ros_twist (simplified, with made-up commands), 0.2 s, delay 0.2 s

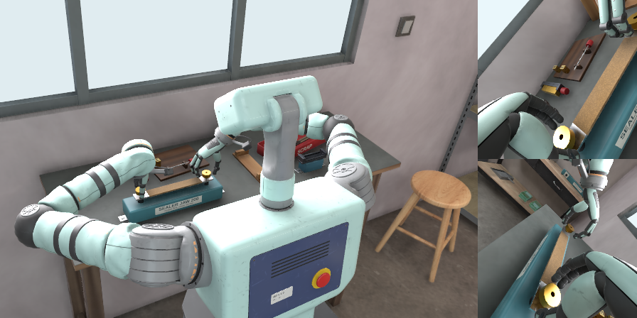R 520 -106 941, 0 1 -100, 17 99 1, 40, tips 13 13 104, 18 65 105, 4 66 105. L 522 103 941, 0 0 -100, -97 25 0, 40, tips 13 -13 104, 18 -66 106, 3 -66 106. Base. Camera -500 469 1787, 69 -46 -56, -51 -86 9

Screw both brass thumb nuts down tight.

right_twist: {linear: {x: 0.000, y: 0.002, z: 0.000}, angular: {x: 0.00, y: 0.00, z: 0.00}}
right_gripper: {position: 0.040}
right_thumb: {thumb_x: 0.000, thumb_y: 0.000, thumb_z: 0.000}
right_index: {index_x: 0.000, index_y: 0.000, index_z: 0.000}
right_middle: {middle_x: 0.000, middle_y: 0.000, middle_z: 0.000}
left_twist: {linear: {x: -0.002, y: 0.001, z: 0.000}, angular: {x: -0.01, y: -0.01, z: 0.01}}
left_gripper: {position: 0.040}
left_thumb: {thumb_x: 0.000, thumb_y: 0.000, thumb_z: 0.000}
left_index: {index_x: 0.000, index_y: 0.000, index_z: 0.000}
left_middle: {middle_x: 0.000, middle_y: 0.000, middle_z: 0.000}
cmd_vel: {linear: {x: 0.000, y: 0.000}, angular: {z: 0.00}}
